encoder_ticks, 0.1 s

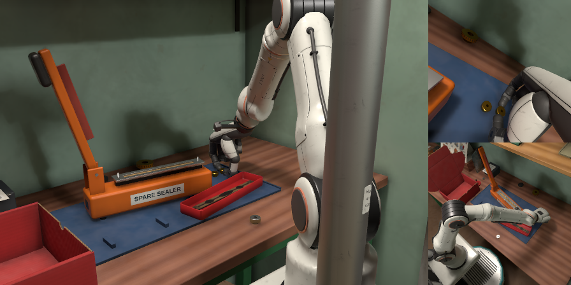R joints 30 25 106 43 20 -68, 656 -259 5, 3 -1 -100, 99 -16 3, 6, tips 24 46 154, 25 84 156, 9 61 93, -14 58 83, -30 58 75. Torso joints 459. Camera -309 541 507, 75 -59 -30, -62 -78 -1
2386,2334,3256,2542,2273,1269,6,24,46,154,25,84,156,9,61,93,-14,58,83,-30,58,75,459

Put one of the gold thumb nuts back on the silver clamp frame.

2386,2335,3257,2544,2272,1267,0,25,51,153,26,80,155,9,62,91,-14,58,82,-30,59,73,459
